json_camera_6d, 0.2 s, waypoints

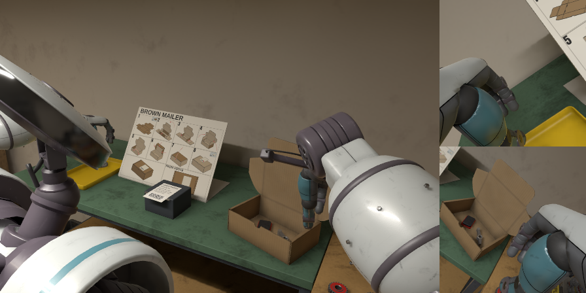R 194 140 760, 1 89 46, 34 -44 83, 36, tips 21 30 153, 30 86 155, 6 86 155. L -498 -15 1538, 15 80 58, -50 57 -65, 34, tips 22 -30 153, 30 -85 154, 6 -85 154. Base. Camera 1470, 3 -94 -34
{"right": {"position": [0.194, 0.140, 0.760], "rotation": [-0.939, -0.150, 0.310, 0.344, -0.436, 0.832], "gripper": 0.036, "thumb": [0.021, 0.030, 0.153], "index": [0.030, 0.086, 0.155], "middle": [0.006, 0.086, 0.155]}, "left": {"position": [-0.498, -0.015, 1.538], "rotation": [0.850, 0.196, -0.489, -0.505, 0.569, -0.649], "gripper": 0.034, "thumb": [0.022, -0.030, 0.153], "index": [0.030, -0.085, 0.154], "middle": [0.006, -0.085, 0.154]}, "base": [0.000, 0.000, 0.000]}

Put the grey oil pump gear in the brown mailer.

{"right": {"position": [0.194, 0.140, 0.760], "rotation": [-0.939, -0.150, 0.310, 0.344, -0.436, 0.832], "gripper": 0.036, "thumb": [0.021, 0.030, 0.153], "index": [0.030, 0.086, 0.155], "middle": [0.006, 0.086, 0.155]}, "left": {"position": [-0.498, -0.015, 1.538], "rotation": [0.850, 0.196, -0.488, -0.504, 0.570, -0.649], "gripper": 0.036, "thumb": [0.022, -0.029, 0.153], "index": [0.030, -0.088, 0.155], "middle": [0.006, -0.084, 0.154]}, "base": [0.000, 0.000, 0.000]}
